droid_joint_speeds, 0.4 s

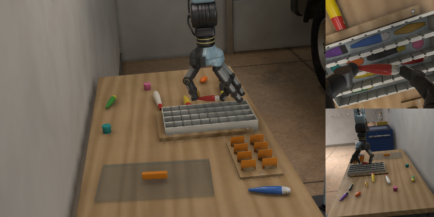R joints 34 58 12 124 -87 10 -76, 499 -176 95, -2 1 -100, -73 69 2, 74, tips 0 -51 176, 30 106 171, 0 45 178, -30 108 170. Torso joints 803. Camera 1319 1209 723, -39 -84 -38, -89 45 -7

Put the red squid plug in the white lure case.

[0.11, 0.15, 0.32, 0.20, -1.00, 0.37, 0.37, 0.62, 0.000, 0.000, 0.000, 0.000, 0.000, 0.000, 0.000, 0.000, 0.000, 0.000, 0.000, 0.000, 0.000]
